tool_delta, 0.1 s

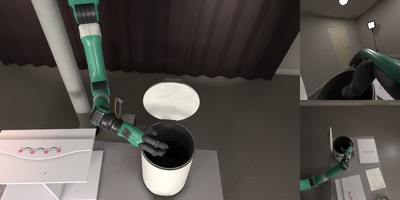R 37 759 480, 82 55 12, 34 -31 -89, 85, tips 21 5 153, 30 110 155, 6 110 154. Camera 1164, 0 73 68, 100 0 0

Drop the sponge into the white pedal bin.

R505510455500500500499t500499500i500500500m500500500
